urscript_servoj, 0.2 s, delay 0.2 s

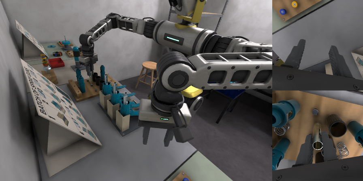R joints 98 72 -113 105 -91 74 -83, 404 -369 77, 0 0 -100, -91 -42 0, 18. L joints 111 54 -112 95 -78 84 -92, 469 290 184, 0 0 -100, 76 -65 0, 48. Torso joints 418. Base. Camera 672 426 497, -54 -63 -56, -80 60 8
servoj([1.7086, 1.2587, -1.9750, 1.8245, -1.5942, 1.2962, -1.4436]) # right
rq_move(214) # right
servoj([1.9339, 0.9396, -1.9563, 1.6544, -1.3638, 1.4682, -1.6119]) # left
rq_move(144) # left
set_torso([0.418])
set_base([0.000, 0.000, 0.0000])

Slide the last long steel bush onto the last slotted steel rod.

servoj([1.7515, 1.2687, -1.9408, 1.8438, -1.5678, 1.3662, -1.4394]) # right
rq_move(233) # right
set_base([0.000, 0.000, 0.0001])
